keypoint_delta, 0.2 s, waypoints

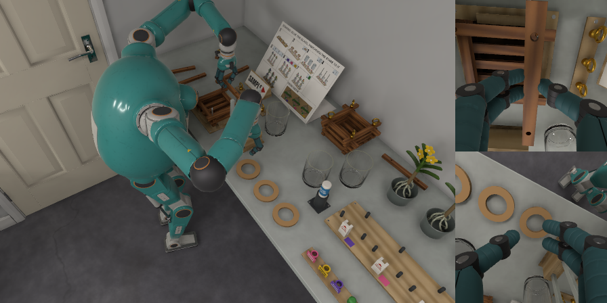R 76 972 796, 0 100 -1, -88 0 48, 25, tips 0 -22 146, 12 21 147, -12 20 146. L 4 1035 1240, -1 100 -1, 84 1 54, 12, tips 0 15 144, 12 -13 146, -12 -14 146. Base. Camera 1178, 1 78 63, 100 -1 0

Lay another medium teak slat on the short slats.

R500500500496500502504500498t500501500i500500500m500500500 L507505501488500495507500507t500475487i500520491m500520491 B500500500
